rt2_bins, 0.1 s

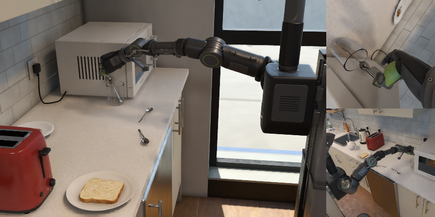R 767 -274 162, 48 -77 -43, 74 61 -27, 19, tips 19 26 97, 20 73 98, 7 50 71, -12 46 64, -26 44 58. Camera 236 1319 683, 16 -91 -39, -98 -17 -1

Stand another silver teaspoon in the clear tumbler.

0 116 138 130 137 131 125 206 128 128 128 128 128 128 128 128 128 128 128 128 128 128 128
